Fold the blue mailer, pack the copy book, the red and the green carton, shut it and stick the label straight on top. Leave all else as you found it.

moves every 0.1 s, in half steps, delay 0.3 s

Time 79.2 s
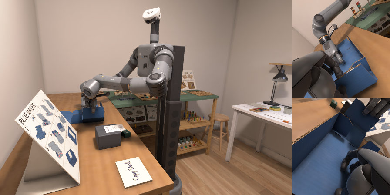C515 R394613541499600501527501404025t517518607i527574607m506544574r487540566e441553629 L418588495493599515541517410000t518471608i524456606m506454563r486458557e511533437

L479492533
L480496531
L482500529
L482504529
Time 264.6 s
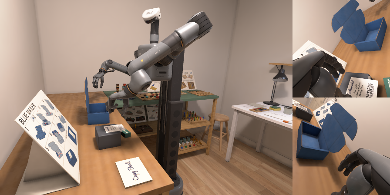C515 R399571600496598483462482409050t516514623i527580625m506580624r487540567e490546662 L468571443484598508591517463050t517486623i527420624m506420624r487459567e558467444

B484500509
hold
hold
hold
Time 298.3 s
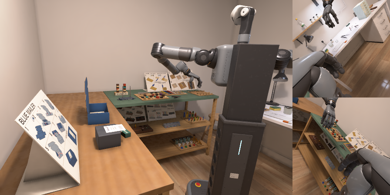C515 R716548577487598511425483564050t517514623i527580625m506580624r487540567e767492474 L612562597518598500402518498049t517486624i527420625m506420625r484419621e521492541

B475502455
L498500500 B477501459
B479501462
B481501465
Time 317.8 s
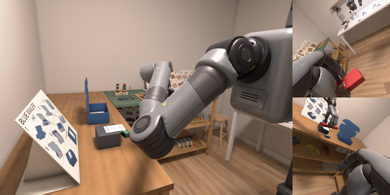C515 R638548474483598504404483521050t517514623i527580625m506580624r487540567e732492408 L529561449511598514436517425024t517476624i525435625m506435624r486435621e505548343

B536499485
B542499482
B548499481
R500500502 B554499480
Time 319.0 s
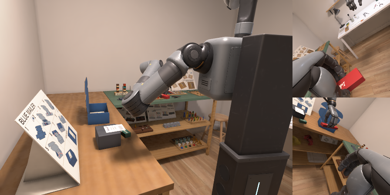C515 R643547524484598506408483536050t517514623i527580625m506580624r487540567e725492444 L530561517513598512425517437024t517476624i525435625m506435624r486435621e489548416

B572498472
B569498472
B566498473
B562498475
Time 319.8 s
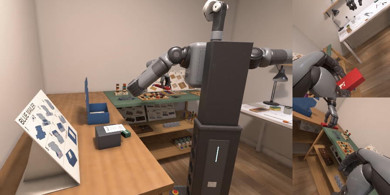C515 R656548576485598509416483551050t517514623i527580625m506580624r487540567e723492482 L544561588515599509415517450024t517476624i525435625m506435624r486435621e486548495

R500500498 L499498496 B536499486
R499498496 B529499489
Lt502477493m500505499r500502500 B522499492
B515500495
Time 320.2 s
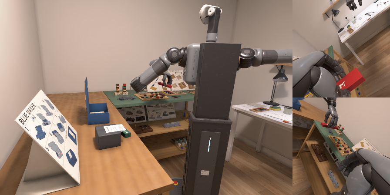C515 R663548594486599510419483556050t517514623i527580625m506580624r487540567e724492496 L551561612515599508412517455024t517476624i525435625m506435624r486435621e488548523

hold
Li499513496m500506498r500504499 B502500500
B502500505
B504500511
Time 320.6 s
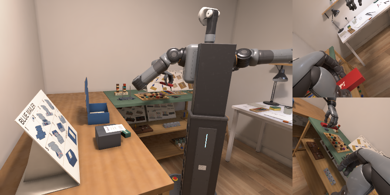C515 R666548602486598510421483558050t517514623i527580625m506580624r487540567e725492503 L555561623515599508411517458024t517475624i525435625m506434625r486435622e490548535

B505500518
B507500524
B509500529
R498500500 L498500498 B511500535
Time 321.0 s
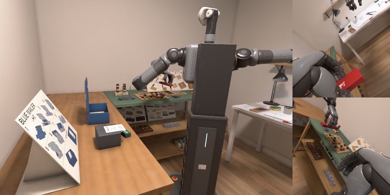C515 R665547603486598510420482557050t517514623i527580625m506580624r487540567e725492506 L553561623515598509412517457024t517475624i525434625m506434625r486435622e489548535

B513500541
B514500546
R498500502 L498500502 B516500550
B517501556
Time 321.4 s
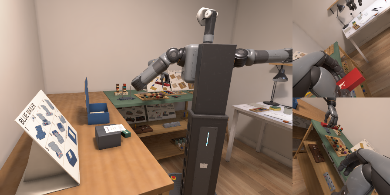C515 R657548613485598509415483550050t517514623i527580625m506580624r487540567e725492520 L545561623514598510416517449024t517475624i525434625m506434625r486435622e488548530

B519501561
B520501566
R498500500 B521501569
B522501573
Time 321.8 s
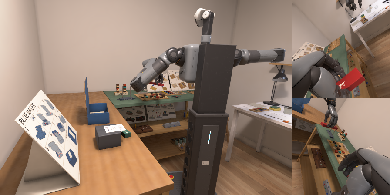C515 R643548627484598507409483538050t517514623i527580625m506580624r487540567e723492545 L530561621513598512424517438024t517475624i525434625m506434625r486435622e487548521

B524502576
B525502580
L498500498 B526502583
B526502584
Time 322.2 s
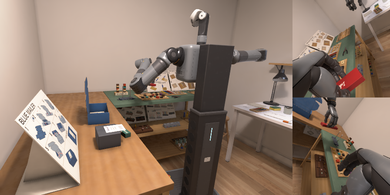C515 R620548642483598503403483519050t517514623i527580625m506580624r487540567e715492578 L510561614510598514437517424024t517475624i525434625m506434625r486435622e488548508

B526502586
B527503588
B528503588
B528503589
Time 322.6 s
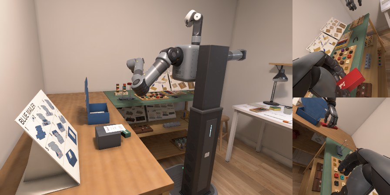C515 R589548655483598499402483496050t517514623i527580625m506580624r487540567e696492614 L489561602507599516457517412024t517475624i525434625m506434625r486435622e493548493

B528503587
B528503588
B528503587
B527503586
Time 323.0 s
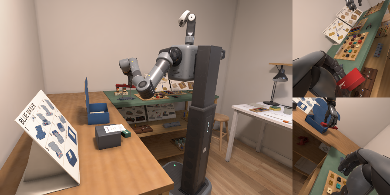C515 R553548659483598495406483471050t517514623i527580625m506580624r487540567e667492648 L470561582503599517481517403024t517475624i525434625m506434625r486435622e501548478

B527503584
B527503582
B526503579
B525503576
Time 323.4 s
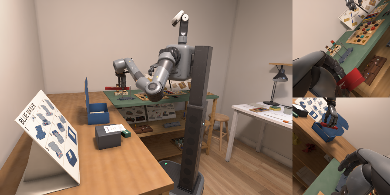C515 R516548654485598490417483447050t517514623i527580625m506580624r487540567e629492673 L456561558498598517507517402024t517475624i525434625m506434625r486435622e514548466

B525502574
L502500500 B524502572
B522502570
B521502568
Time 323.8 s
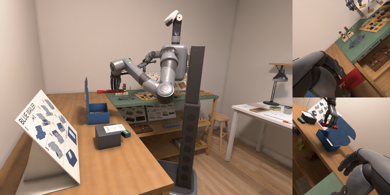C515 R483548641488598487432483428050t517514623i527580625m506580624r487540567e589492687 L449561533494599516531517406024t517475624i525434625m506434625r486435622e528548458

B520502563
B519502558
B517502554
B516502549
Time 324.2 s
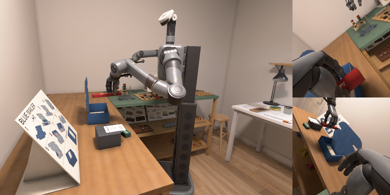C515 R459548624491598485449483416050t517514623i527580625m506580624r487540567e552492691 L448561511491599515550517415024t517475624i525434625m506434625r486435622e541548454

L500498502 B514502545
B512502540
B511502535
B510502530
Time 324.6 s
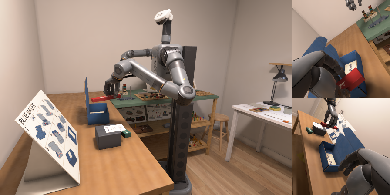C515 R442548606494598484464483408050t517514623i527580625m506580624r487540567e523492689 L450561494488598513563517425024t517475624i525434625m506434625r486435622e552548453

L500500500 B508501524
R500500502 B505501519
B504501514
R503498504 B502501510
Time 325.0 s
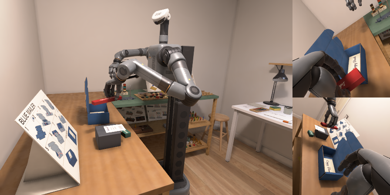C515 R433548594496598483474483405050t517514623i527580625m506580624r487540567e505492684 L453561483487598511571517432024t517475624i525434625m506434625r486435622e558548453

L500500502
hold
hold
hold
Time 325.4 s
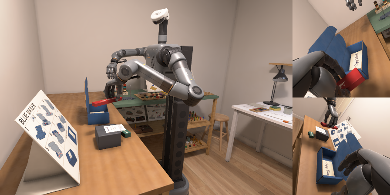C515 R430548589496598483478483404050t517514623i527580625m506580624r487540567e498492682 L455561479487598511574517435024t517475624i525434625m506434625r486435622e561548454

hold
R486526530500508500500 L472514532501482504500 B500500500
R472550561500516500500e536536509 L447528566501464506500
R469562575500520500500 L436530586501458510500e467548539
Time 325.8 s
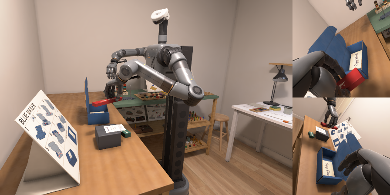C515 R430547589496598483478483404050t517514623i527580625m506580624r487540567e498492682 L455561479487598511574517435024t517475624i525434625m506434625r486435622e561548454

R469562577500522500500 L432530591502458512500e458564559
R469562577500522500500e529528502 L434530587502458512500e450568576
R470558569500520500500e522536501 L435530582501458510500e449564592
R476546554502514502500e514528500 L436532584501458510500e449558605
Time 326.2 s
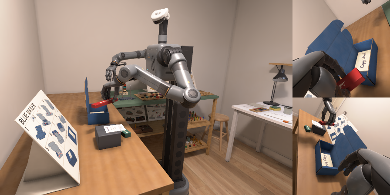C515 R426556599495598483469483407050t517514623i527580625m506580624r487540567e503497683 L446566490482598508585520451024t517475624i525434625m506434625r486435622e557553458

R482534541502510502500e506512499 L436532586502456512500
R491520524500506500500 L434530588502456512500
L434530588501458510500e437522580
L434530588501458510500e419506540
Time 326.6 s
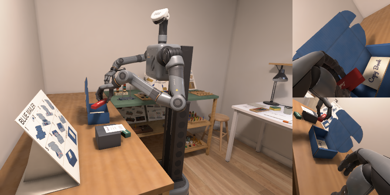C515 R420568614492598484456482412050t517514623i527580625m506580624r487540567e508504683 L432573507474596503594526480024t517475624i525434625m506434625r486435622e546567476

L435530582500460512500e411496525
L447524566501466510500e420490522
L463516548501476508500e438490517
L481506525501488504500e467494509
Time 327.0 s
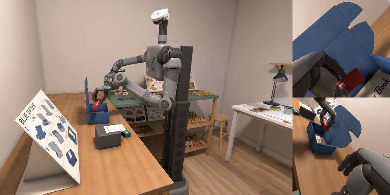C515 R419571617492598484454482413050t517514623i527580625m506580624r487540567e508505683 L417579526468595495594533510024t517475624i525434625m506434625r486435622e532572493

Le490498501
L502500500
hold
L500500500
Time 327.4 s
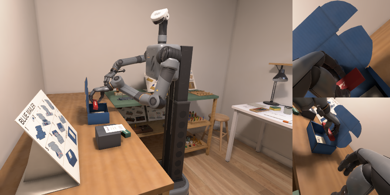C515 R418571617492598484454482413050t517514623i527580625m506580624r487540567e508505683 L409583537464593488589537527024t517475624i525434625m506434625r486435622e519570497

hold
R498500502
hold
hold
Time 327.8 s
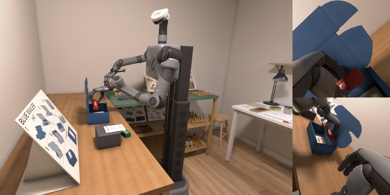C515 R419571617492598484454482413050t517514623i527580625m506580624r487540567e508505683 L409583536464593489589537527024t517475624i525434625m506434625r486435622e519570497

hold
hold
L500524502e491494477
L501550504e481488456
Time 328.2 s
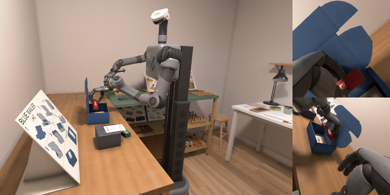C515 R418571617492598484454482413050t517514623i527580625m506580624r487540567e508505683 L409583536464593489589537527024t517475624i525434625m506434625r486435622e519570497

L498560502e477486453
R498500498 L498558502e476486461
L500550502e486490476
L500542502
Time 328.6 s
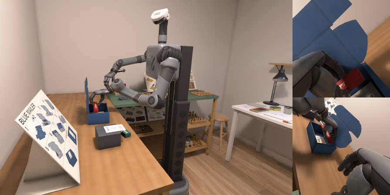C515 R418571617492598484454482413050t517514623i527580625m506580624r487540567e508505683 L409590537464593489589537527024t517475624i525434625m506434625r486435622e517569492

L500536502
L502530500
L502518500500500502500
hold
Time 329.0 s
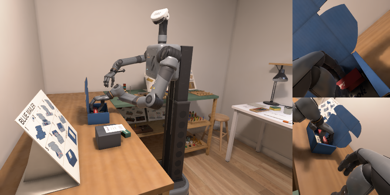C515 R418571617492598484454482413050t517514623i527580625m506580624r487540567e508505683 L409601538465593489589537527024t517475624i525434625m506434625r486435622e514567487

L500500500
hold
Lt503478493r500505498
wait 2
L500502498r500503499
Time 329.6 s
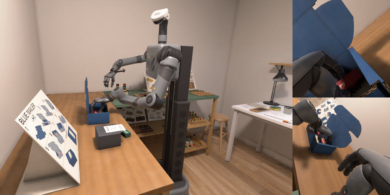C515 R418571617492598484454482413050t517514623i527580625m506580624r487540567e508505683 L409604538464593489589538527024t517475624i525434625m506434625r486435622e514567488

hold
hold
hold
L500506500
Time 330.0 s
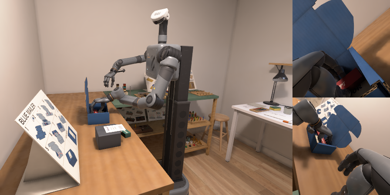C515 R418571617492598484454482413050t517514623i527580625m506580624r487540567e508505683 L409604538464593489589538527024t518475623i525434625m506435625r486435621e514567488

L500510500
L500500500
hold
hold
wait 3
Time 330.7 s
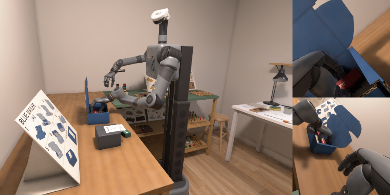C515 R418571617492598484454482413050t517514623i527580625m506580624r487540567e508505683 L409604538464593489589538527024t518475623i525434625m506435625r486435621e514567488

Lt501484496i499510497m500505498r500502499
Lt500494499i500503499m500502499r500501500
Lt500501500i500499500m500499500r500499500
Lt500501500i500499500m500499500r500499500
Lt500502500i500499500m500498500r500498500
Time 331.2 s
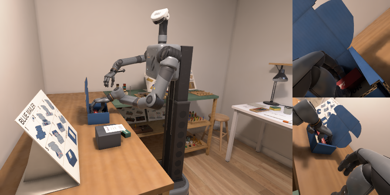C515 R418571617492598484454482413050t517514623i527580625m506580624r487540567e508505683 L409604538464593489589538527024t518475623i525434625m506435625r486435621e514567488

Lt500502500i500498500m500498500r500497500
Lt500505500i500495500m500494500r499494500
hold
Lt499506501m500497500
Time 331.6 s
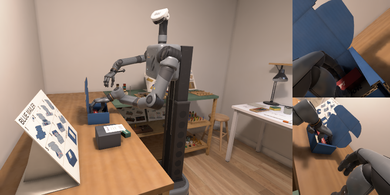C515 R418571617492598484454482413050t517514623i527580625m506580624r487540567e508505683 L409604538464593489589538527028t518477623i525431625m506432625r486433621e514567488

hold
Lt499506501
Li500501500
Lm500500499
Lt499506500
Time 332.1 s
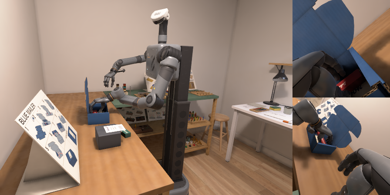C515 R418571617492598484454482413050t517514623i527580625m506580624r487540567e508505683 L409604538464593489588538527035t517478623i526427625m506427625r485427621e514567488

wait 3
L500482498
L500458498500502498500t499505501
L498432500t500499501
L498416500t501496500
L500410502t501495500e482492499
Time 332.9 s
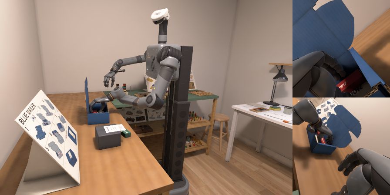C515 R418571617492598484454482413050t517514623i527580625m506580624r487540567e508505683 L409602538464593489589538527038t516483623i526428625m506427624r485427621e514567488

L500416502e480492499
L500446500e486496500
hold
hold
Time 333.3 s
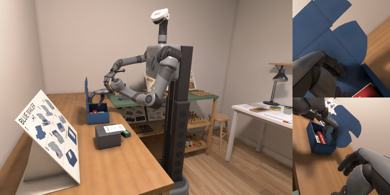C515 R418571617492598484454482413050t517514623i527580625m506580624r487540567e508505683 L409586538464593490589537526037t517481624i526428625m506427624r485427621e512566487

hold
L533506463497518496500t500505500i501494500m500495501r500495500
L566512424495534491500t500511500i501489500m500489501r499489500
L583516405494542489500t500516500i501484500m500485500r499484500e597472375
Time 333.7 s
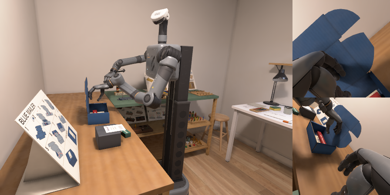C515 R418571617492598484454482413050t517514623i527580625m506580624r487540567e508505683 L409579538464593489589537526035t517479624i526428625m506427624r485427621e510566487

L583514407494542489500t500518500i502483500m500483500r498483500e595450375
L582514409492542489500t500516500i501485500m500485500r499485500e595428379
L580514411492542487500m500490500e595406387
L580514413492542487500e588382394
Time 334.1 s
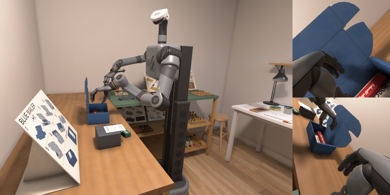C515 R418571617492598484454482413050t517514623i527580625m506580624r487540567e508505683 L420581525467594493594533507055t517489624i527417625m506417625r484417621e524564470

L582514411494542487500
L580514409494540487500
L580514409494540487500
L578516412494542487500
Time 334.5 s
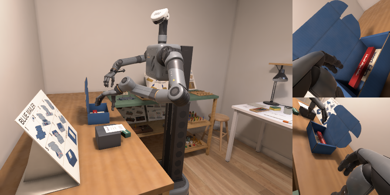C515 R418571617492598484454482413050t517514623i527580625m506580624r487540567e508505683 L437584506474596497594525475085t517505624i528403625m506403625r483403621e544544446

L575514416494540487500
L555510435495528491500
L534506457497516494500
L526504468497512494500
